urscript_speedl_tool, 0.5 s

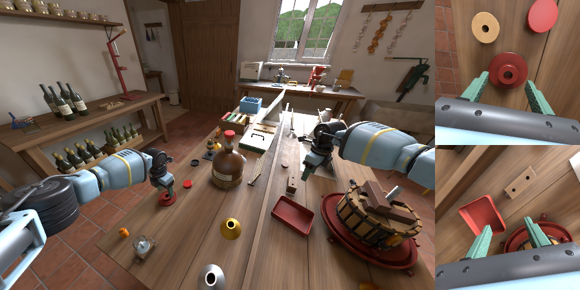R 390 455 443, 0 100 0, 80 0 61, 62. L -251 578 452, 0 100 0, 85 0 -52, 70. Base. Camera 636, 0 56 83, 100 0 0

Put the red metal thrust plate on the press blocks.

speedl(in_tool([0.000, 0.000, 0.000, 0.00, 0.00, 0.00]), a=5) # right
rq_move(111) # right
speedl(in_tool([0.000, 0.000, 0.065, 0.00, 0.00, 0.00]), a=5) # left
rq_move(92) # left
set_base([0.000, 0.000, 0.000])
